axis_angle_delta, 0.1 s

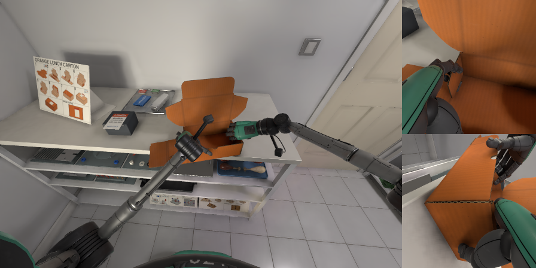R 581 -123 938, 61 23 -76, -29 96 6, 8, tips 16 36 123, 21 59 124, 4 60 124, -13 58 122, -27 60 109. L 506 44 958, 39 -40 -83, -67 -74 4, 96, tips 14 34 110, 21 -123 113, 4 -128 112, -12 -124 110, -29 -120 90. Base. Head 3 43. Camera 92 4 1426, 71 4 -70, 6 -100 0

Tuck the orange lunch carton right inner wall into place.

right position: 0.0 0.1 0.2; rotation: -0.74 0.15 -0.66 3.2; gripper: 0.0; thumb: -0.1 0.5 -0.1; index: 0.0 -0.1 0.0; middle: 0.0 0.1 0.0; ring: 0.0 -0.1 0.0; little: 0.0 0.0 0.0
left position: 0.0 -0.1 -0.6; rotation: -0.83 0.55 -0.09 2.2; thumb: 0.0 -0.1 0.0; index: -1.2 -1.6 -1.5; middle: 0.7 3.6 0.8; ring: 0.0 0.0 0.1; little: 0.0 0.0 0.0
base: 0.0 0.0 0.0
